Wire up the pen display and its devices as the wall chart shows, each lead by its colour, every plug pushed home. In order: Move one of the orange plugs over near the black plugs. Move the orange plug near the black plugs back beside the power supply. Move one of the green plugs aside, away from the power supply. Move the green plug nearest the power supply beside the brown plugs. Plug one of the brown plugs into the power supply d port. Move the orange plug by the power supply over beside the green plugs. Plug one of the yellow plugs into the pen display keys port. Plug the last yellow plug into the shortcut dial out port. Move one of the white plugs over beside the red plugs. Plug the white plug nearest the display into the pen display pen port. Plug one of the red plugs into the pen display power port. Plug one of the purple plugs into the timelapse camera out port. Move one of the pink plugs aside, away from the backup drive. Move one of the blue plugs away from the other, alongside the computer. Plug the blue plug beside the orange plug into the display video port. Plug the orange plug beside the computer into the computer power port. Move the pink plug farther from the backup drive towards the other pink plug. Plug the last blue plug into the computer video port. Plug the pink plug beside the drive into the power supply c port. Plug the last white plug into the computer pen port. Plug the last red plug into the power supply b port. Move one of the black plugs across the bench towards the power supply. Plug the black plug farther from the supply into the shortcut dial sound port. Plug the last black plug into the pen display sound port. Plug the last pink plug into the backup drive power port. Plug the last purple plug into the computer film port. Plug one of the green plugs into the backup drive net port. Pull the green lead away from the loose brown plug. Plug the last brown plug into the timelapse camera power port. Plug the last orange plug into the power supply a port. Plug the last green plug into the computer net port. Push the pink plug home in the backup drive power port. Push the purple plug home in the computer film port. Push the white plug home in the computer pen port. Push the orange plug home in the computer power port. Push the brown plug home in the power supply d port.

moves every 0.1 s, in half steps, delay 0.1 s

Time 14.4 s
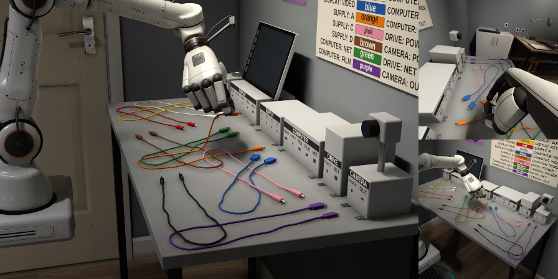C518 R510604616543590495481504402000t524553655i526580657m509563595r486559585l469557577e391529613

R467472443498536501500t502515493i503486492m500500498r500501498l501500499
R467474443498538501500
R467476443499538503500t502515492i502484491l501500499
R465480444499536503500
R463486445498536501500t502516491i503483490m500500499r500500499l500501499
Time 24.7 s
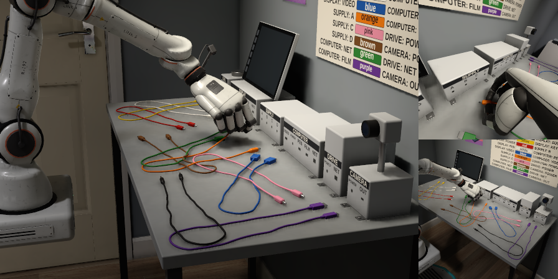C518 R520631656529591530568502426000t521553654i528578656m509564588r485561579l469560572e393529616

R514520513
R508514507501500497500t503519490
R504506503t502515493i502485491r500501499
Rt501510495i501489494m500501498r500502498l500501499
Rt502508496i499492496m500500499r500501499l500500499
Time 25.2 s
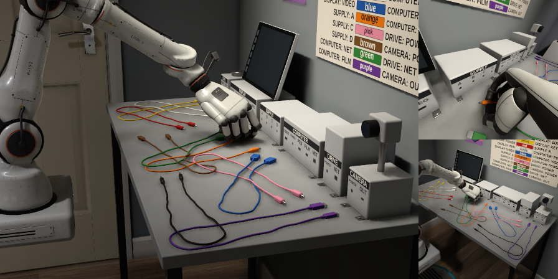C518 R523634659530591530568502427000t519553654i531578655m509564588r486562579l468560571e397530618

Ri496494497l501500500
Ri500492496m500499501
hold
R499500498
hold
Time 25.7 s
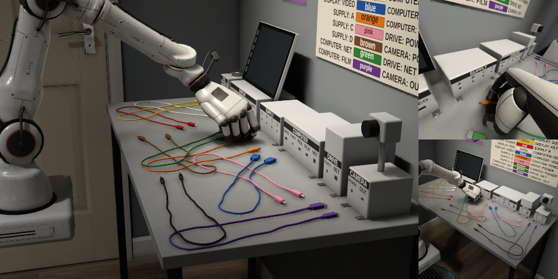C518 R522635659530591530568502427000t520552654i527578656m509564588r486562578l469560571e397530618

hold
Rt501506498i500494497
Rt500501499i500498499
Rt500499500i500501500l500500501
Rt500498500i501501500l500500501
Rt500498500i500502500l501500500
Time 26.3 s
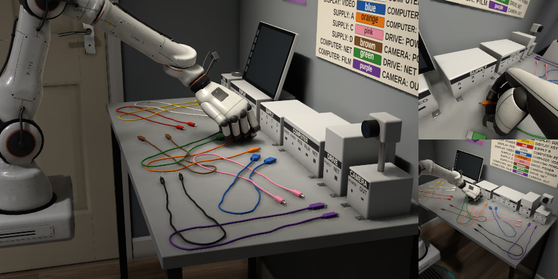C518 R523635659530591530568502427000t519551654i527580656m509564588r486562579l468560571e397530618

Rt500497500i500502499l501500500
Rt501494501i499506500m500499504r500499502l501498503
Rt504494501i499506500m500499508r500495505l500498505
Rt505494501m500499508r500498506l501497508
Rt505496501i499502501m500500509r500498510l501499504
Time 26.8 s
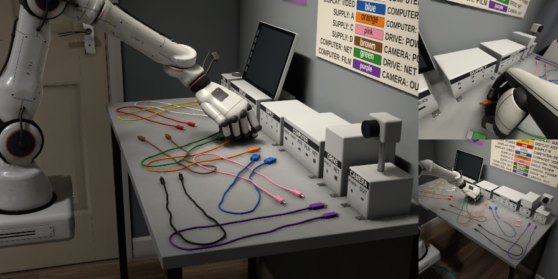C518 R522635659530591530568502427009t522545654i526587656m509563594r486558582l468558575e397530618

Rt502500500m499500508r500499508l502497505
Rt500503500m499499507r500499507l501498504
Rm500500503r500500503
Rt499502500m500500503r500500502l500500502
Rl501501502
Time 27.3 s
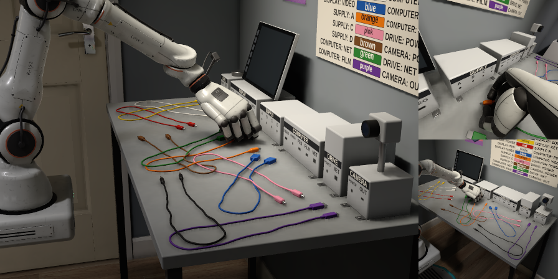C518 R522635659530591530568502427008t525545655i525588657m509562604r486557593l469555583e397530618

hold
hold
R496454505t500499500i499501500l500500501
R489412513
R469412539
R450442568500498500500t500499500
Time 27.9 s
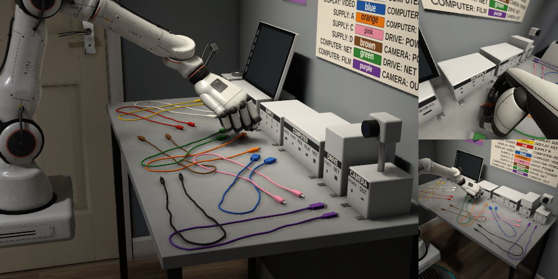C518 R521623661530590530568502426009t524545655i525589657m509562606r486557594l470556585e391529616

R444466585
R440476587498498501500
R437478591498496501500
R437478591500496500500
R437480589
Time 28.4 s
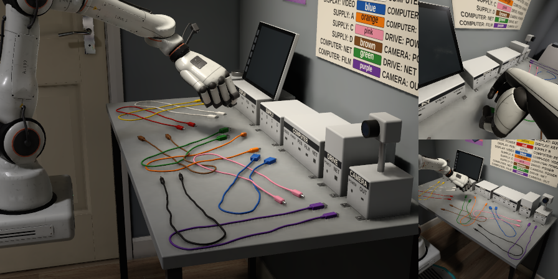C518 R505615684531591529569500427010t524544655i525589657m509562606r486557594l470556585e387529619

R443482583500498500500
R462488552
hold
hold
R501498497503498501500
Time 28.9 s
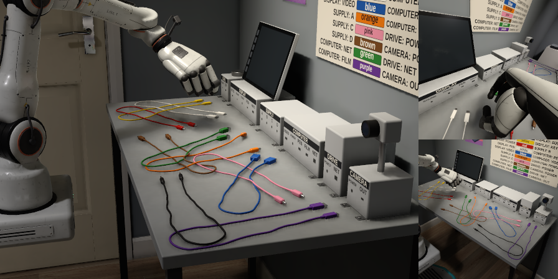C518 R495612697531591529569499428010t524544655i525589657m509562606r486557594l470556585e387529622

hold
hold
hold
B500494500
B500484500
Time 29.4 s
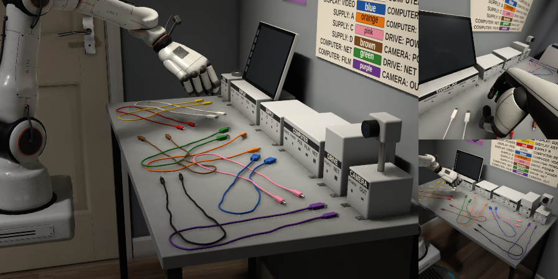C518 R495612697530591529570500428010t524544655i525589657m509562606r486557594l470556585e387529621

R500498496 B500471500
B500461500
B500451500
B500444501
B500439501
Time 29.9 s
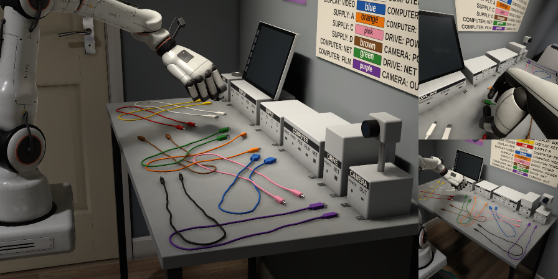C518 R500612675530591529570500428010t524544655i525589657m509562606r486557594l470556585e392529599

B500436500
B500436500
B500437500
B500440500
B500446500
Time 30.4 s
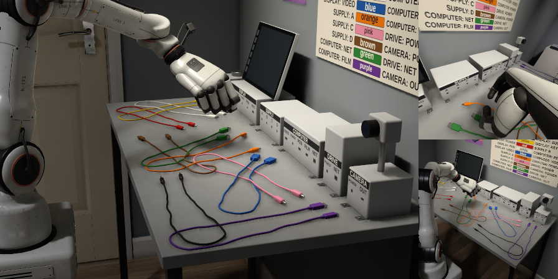C518 R508612642530591530570500428010t524544655i525589657m509562606r486557594l470556585e400529565

B500454501
B500463501
B500474500
B500486500
hold
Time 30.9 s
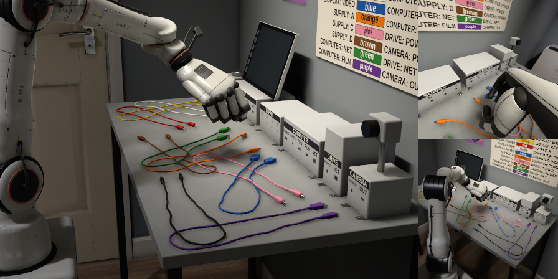C518 R512612624530590530570501429010t524544655i525589657m509562606r486557594l470556585e404529548

hold
hold
hold
hold
R492508541
R486516585500498500500
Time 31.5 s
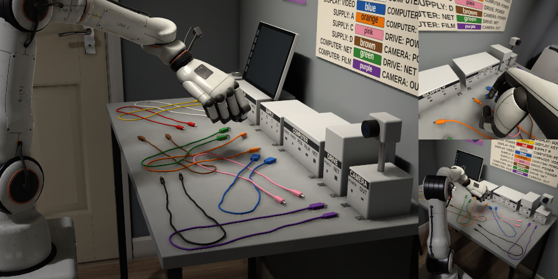C518 R511612625530590530570500428010t524544655i525589657m509562606r486557594l470556585e405529550

R483518607
R484512604500496500500
R484514597
R485516594
R487520582
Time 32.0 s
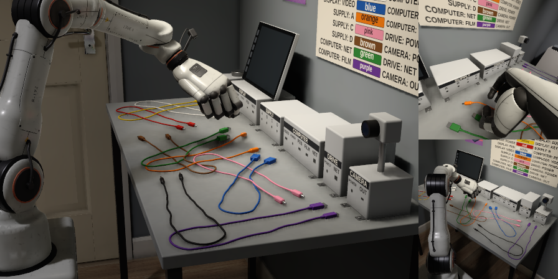C518 R507617653529591529571500430010t524544655i525589657m509562606r486557594l470556585e412537570

R490522562502496499500
R492520545
R494512531
R496504514
R496500502
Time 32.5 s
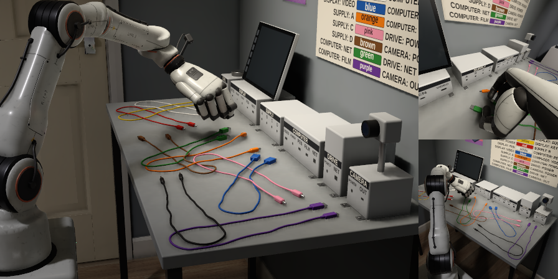C518 R505622668529591530572499431010t524544655i525589657m509562606r486557594l470556585e414542578

R499498498
hold
hold
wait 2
R498496496
hold
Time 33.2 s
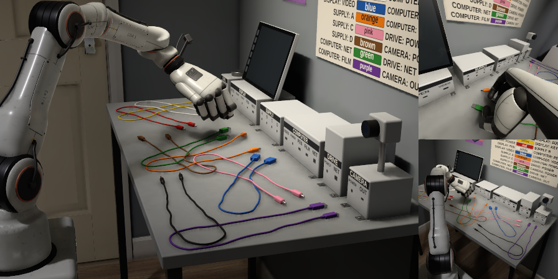C518 R505622668529591530572500431010t524544655i525589657m509562606r486557594l470556585e414542578

hold
hold
R510528510503504501500
R519556522504508503500
R517560518502508504500
R507540508503504501500
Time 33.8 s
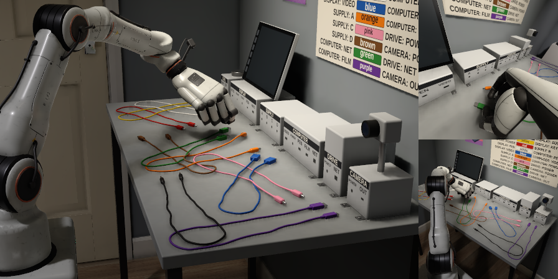C518 R507630671529591530570502428010t524544655i525589657m509562606r486557594l470556585e418547584

R500526500
R499518498
R499508498
hold
Rr500500501
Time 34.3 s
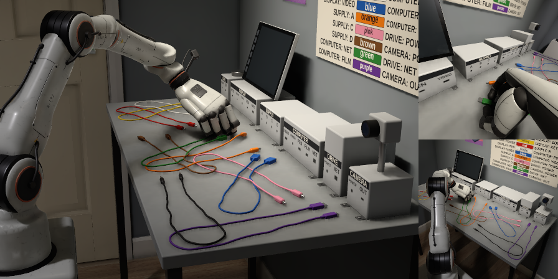C518 R508635672529591530569502427010t524544655i525589656m509562606r486557593l470556585e418548585

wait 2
Rt500503500i500497500
Rt500505500i501495500
hold
Rt500503500i501495500
Rt500502500i500495500
Ri500499500
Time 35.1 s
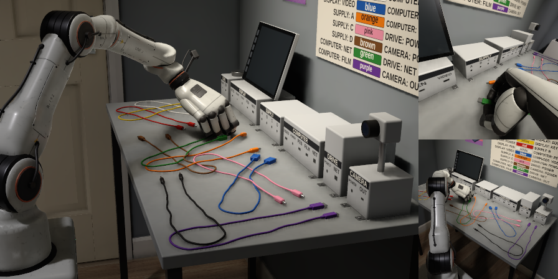C518 R507635672529591530569502427002t525549654i526583656m509562606r486557594l470556585e418548585

Rt500502498i500497498m500500499r500500499l500500499
Rt501510495i502490494m500500496r500500496l501500496
Rt502517491i503483490m500499495
Rt502518492i503483491m500500495r500500496l501501496
Rt502519492i504482491m500500495r500500496l501501496
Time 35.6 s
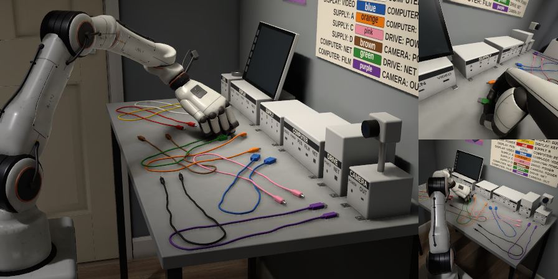C518 R508635671529591531569502428000t525550653i526581655m509561601r486557590l470556581e418548585

Rm500500496r500500496
Rt501519491i501481490m500500496r500501496l501501497
Rm500500496r500501496l500501497
Rt503519490m500500496r500501496l500501497
Rm500500496r499501496l500501497
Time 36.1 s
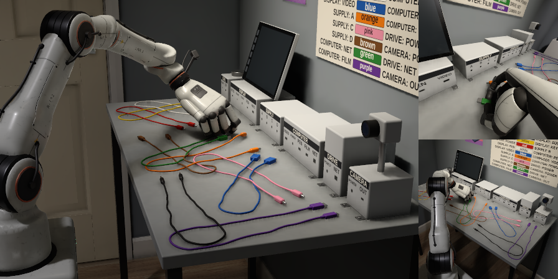C518 R508635672529590531569503428000t523551654i526581656m509562594r486557584l470558576e418548585

hold
Rm500501497r499502498l500501498
R498496496
R493460492500498500500m500502498r500502499l500501499
R486418487500496500500t504518491i504482490r500502499
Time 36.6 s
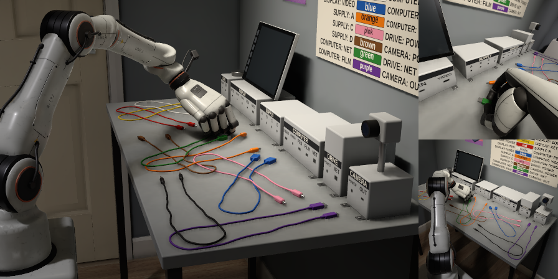C518 R507634671529591531569502428000t524551654i526581656m509563590r486559580l469559573e417547583

R472398478501492502500
R460406472501486502500t504519490i500481488
R450414470500482500500
R445418473500480500500
R437424480498478501500
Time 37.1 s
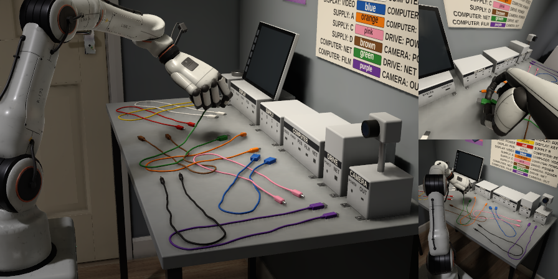C518 R497610665525590535577503437001t524550654i526581656m509564589r486561580l469560572e408535567

R430430483498474501500
R422436490500470500500i504482489
R420440491500470500500
R418446492498468501500
R414450492499466503500
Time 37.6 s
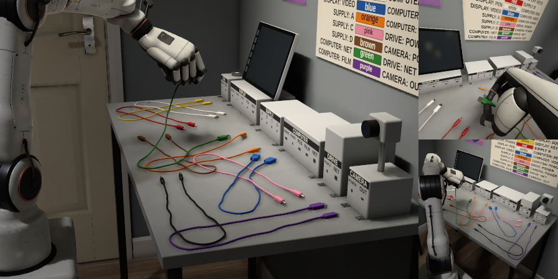C518 R477592662516590540591502459001t525550654i526581656m509564589r486561580l469560572e397528548

R411464496501466502500
R409484499501464502500
R410506501499464503500
R412524505499464503500
R418540512501466502500
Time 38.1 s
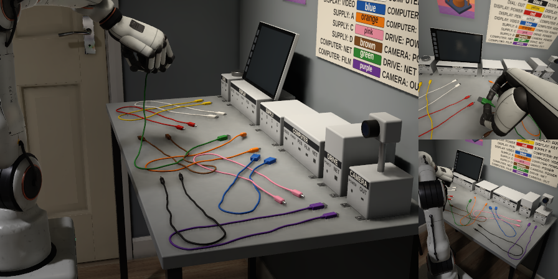C518 R452588662502591542600502491001t525550654i526581656m509564589r486561580l469560572e391527532

R424554523501470502500
R442568536501480502500
R461580546501490502500
R477588554
R486588558501498502500
